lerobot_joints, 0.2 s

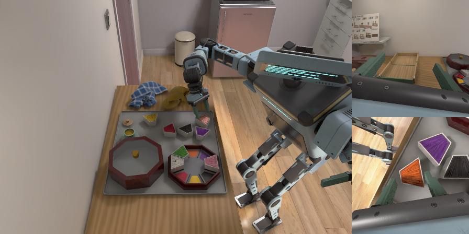R joints 116 79 -83 129 -69 77 -58, 367 -271 69, -11 42 -90, 97 26 0, 64. L joints 35 63 57 129 -96 68 -7, 430 453 388, 97 -25 -7, -26 -92 -30, 110. Torso joints 323. Base. Camera 954 577 970, -34 -66 -67, -89 45 0
{"right_j1.pos": 115.9, "right_j2.pos": 79.2, "right_j3.pos": -82.6, "right_j4.pos": 128.9, "right_j5.pos": -68.7, "right_j6.pos": 76.8, "right_j7.pos": -57.7, "right_grip.pos": 58, "left_j1.pos": 35.1, "left_j2.pos": 62.8, "left_j3.pos": 56.7, "left_j4.pos": 129.4, "left_j5.pos": -95.7, "left_j6.pos": 67.8, "left_j7.pos": -7.0, "left_grip.pos": 100, "t1.pos": 323.3, "forward.pos": 0.0, "left.pos": 0.0, "turn_left.pos": 0.0}

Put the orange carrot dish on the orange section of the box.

{"right_j1.pos": 115.4, "right_j2.pos": 78.4, "right_j3.pos": -85.2, "right_j4.pos": 129.5, "right_j5.pos": -71.0, "right_j6.pos": 74.1, "right_j7.pos": -56.7, "right_grip.pos": 58, "left_j1.pos": 35.1, "left_j2.pos": 62.8, "left_j3.pos": 56.7, "left_j4.pos": 129.4, "left_j5.pos": -95.7, "left_j6.pos": 67.8, "left_j7.pos": -7.0, "left_grip.pos": 100, "t1.pos": 323.4, "forward.pos": -0.2, "left.pos": -0.1, "turn_left.pos": 0.0}
